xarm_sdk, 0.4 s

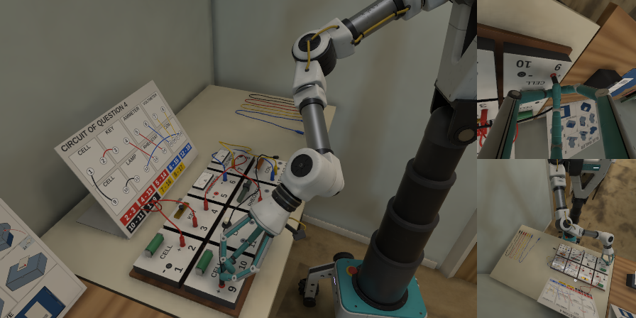R 530 334 86, 59 37 -72, 24 77 59, 12, tips 0 -3 197, 12 6 196, 18 -10 178. Base. Camera 444 753 711, 9 -79 -60, -99 -12 0
arm.set_servo_cartesian([530.1, 333.7, 86.2, 140.8, 21.6, 146.1])
arm.set_gripper_position(56)
arm.move_thumb(0.0, -2.8, 197.1)
arm.move_index(11.5, 6.1, 196.5)
arm.move_middle(18.0, -10.4, 178.2)
base.move(0.0, 0.0, 0.0)

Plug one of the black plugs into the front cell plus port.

arm.set_servo_cartesian([529.1, 333.9, 76.2, 140.9, 21.5, 146.1])
arm.set_gripper_position(0)
arm.move_thumb(0.0, 0.7, 197.8)
arm.move_index(1.1, 1.4, 192.4)
arm.move_middle(17.9, -10.4, 178.4)
